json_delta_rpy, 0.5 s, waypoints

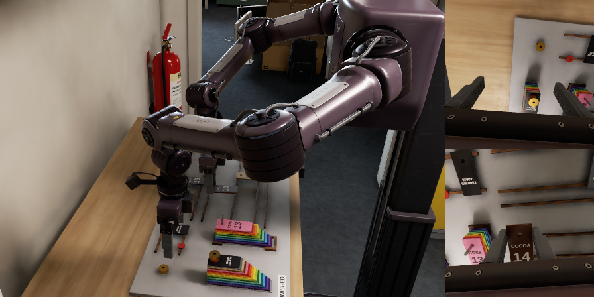R 431 -53 855, -7 7 -100, 1 -100 -7, 39. L 466 267 934, 0 0 -100, 2 -100 0, 110. Base. Camera 262 1047 1632, 11 -86 -50, -99 -14 3

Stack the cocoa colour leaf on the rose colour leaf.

{"right": {"position": {"x": -43.2, "y": 98.3, "z": 7.6}, "rotation": {"roll": 0.2, "pitch": 0.2, "yaw": 0.0}, "grip": 0.31}, "left": {"position": {"x": 0.0, "y": 0.4, "z": 0.1}}, "base": {"forward": 0.0, "left": -0.2, "turn_left": 0.0}}
